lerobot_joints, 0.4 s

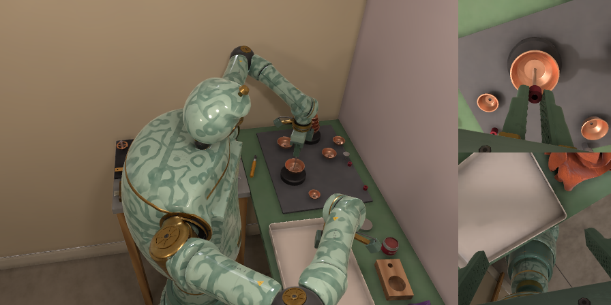R joints 119 33 -107 115 -101 94 -131, 395 -116 263, 0 0 -100, 0 -100 0, 110. L joints 50 96 -60 131 110 -91 55, 296 409 147, 0 0 -100, 16 99 0, 15. Torso joints 392. Base. Camera 247 -686 1168, -14 71 -69, 98 19 0
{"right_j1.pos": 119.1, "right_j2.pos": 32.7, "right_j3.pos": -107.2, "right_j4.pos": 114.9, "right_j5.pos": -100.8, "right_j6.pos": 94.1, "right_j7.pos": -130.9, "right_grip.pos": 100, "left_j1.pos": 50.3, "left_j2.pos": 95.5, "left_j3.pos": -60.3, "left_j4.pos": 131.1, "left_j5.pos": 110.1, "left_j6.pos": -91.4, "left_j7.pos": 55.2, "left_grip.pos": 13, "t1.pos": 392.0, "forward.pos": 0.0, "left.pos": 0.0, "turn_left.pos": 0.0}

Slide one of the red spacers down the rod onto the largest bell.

{"right_j1.pos": 119.1, "right_j2.pos": 32.7, "right_j3.pos": -107.2, "right_j4.pos": 114.9, "right_j5.pos": -100.8, "right_j6.pos": 94.1, "right_j7.pos": -130.9, "right_grip.pos": 100, "left_j1.pos": 49.5, "left_j2.pos": 95.2, "left_j3.pos": -61.2, "left_j4.pos": 130.8, "left_j5.pos": 108.2, "left_j6.pos": -89.8, "left_j7.pos": 54.8, "left_grip.pos": 10, "t1.pos": 392.0, "forward.pos": 0.1, "left.pos": -0.1, "turn_left.pos": 0.0}
